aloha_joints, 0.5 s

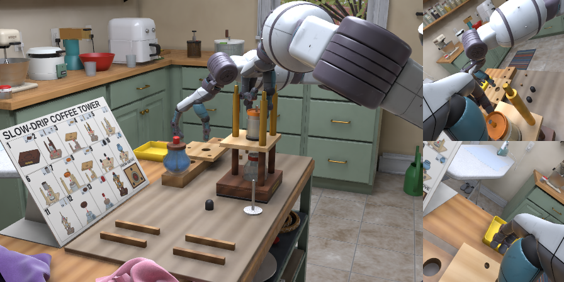R joints 129 20 -86 74 66 -74 51, 943 30 105, -7 -1 -100, 99 10 -7, 77, tips 21 9 153, 33 107 155, 9 107 155. L joints -6 122 63 122 98 -57 32, 654 164 257, 1 0 -100, -86 52 -1, 34, tips 22 -20 153, 22 -94 155, 8 -54 92. Torso joints 275. Base. Camera 158 1355 559, 45 -84 -30, -88 -47 0
[-0.104, 2.132, 1.094, 2.123, 1.718, -0.998, 0.567, 0.28, 0.022, -0.020, 0.153, 0.022, -0.094, 0.155, 0.008, -0.054, 0.092, 2.259, 0.342, -1.499, 1.290, 1.154, -1.294, 0.887, 0.65, 0.021, 0.009, 0.153, 0.033, 0.107, 0.155, 0.009, 0.107, 0.155, 0.275, 0.000, 0.000, 0.000]

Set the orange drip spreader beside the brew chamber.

[-0.104, 2.132, 1.094, 2.123, 1.718, -0.999, 0.567, 0.13, 0.021, -0.030, 0.153, 0.022, -0.083, 0.154, 0.008, -0.054, 0.088, 2.259, 0.342, -1.499, 1.291, 1.154, -1.294, 0.887, 0.65, 0.021, 0.009, 0.153, 0.033, 0.106, 0.155, 0.009, 0.107, 0.155, 0.275, 0.000, 0.000, 0.000]
